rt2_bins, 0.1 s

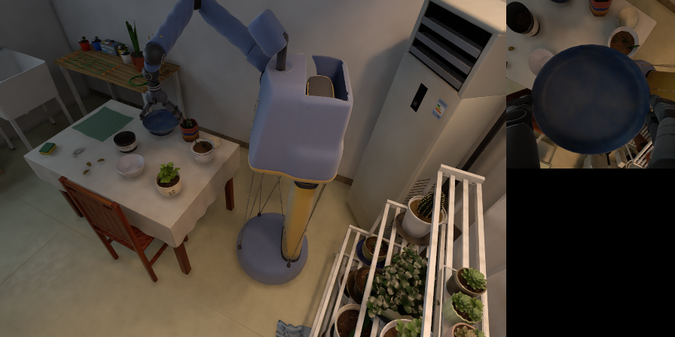R 656 -29 1204, 1 1 -100, -99 -11 -2, 152, tips 0 -104 170, 15 104 170, -15 103 170. Base. Camera 22 1153 2140, 8 -69 -72, -99 -14 2

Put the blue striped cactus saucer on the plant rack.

0 126 130 130 128 129 131 0 128 128 128 128 128 128 128 128 128 128 128 128
